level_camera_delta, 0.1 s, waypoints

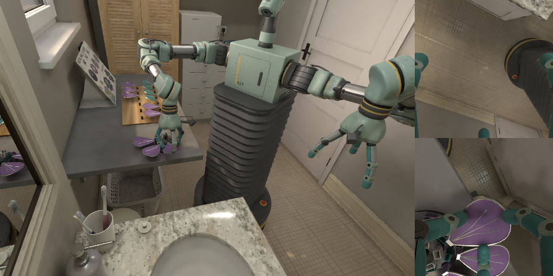R -100 574 731, 5 98 -17, -64 -10 -76, 52, tips 0 -32 146, 31 17 146, -30 17 146. L 407 369 457, 0 100 0, -96 0 29, 142, tips 0 82 147, 71 -41 147, -71 -41 147. Base. Camera 645, 5 58 81, 100 -9 0

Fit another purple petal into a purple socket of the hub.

R500509500500500500486t500509498i486493495m514493496 L500500500501500500500 B500500500
